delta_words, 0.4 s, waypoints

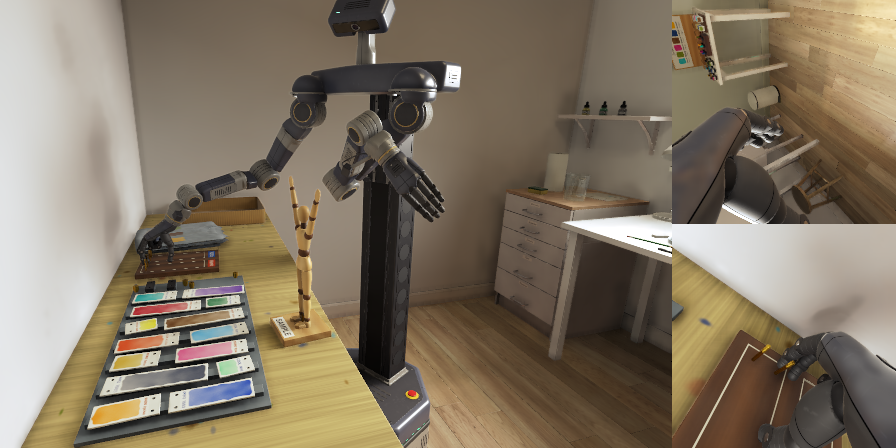R -592 493 1283, -1 100 0, -97 -1 -23, 59, tips 15 11 124, 25 88 126, 6 83 125, -10 40 66, -21 39 59. L 219 221 975, 70 65 30, -14 -29 95, 96, tips 15 12 123, 21 -106 124, 4 -106 125, -13 -107 122, -28 -104 102. Base. Camera 533, 0 27 96, 100 -1 0

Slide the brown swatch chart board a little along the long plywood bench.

R right 22 down 1 away 8 tipaway 0 close 18t500500500i498485499m500500500r500500499l500500500 L right 0 B500500500
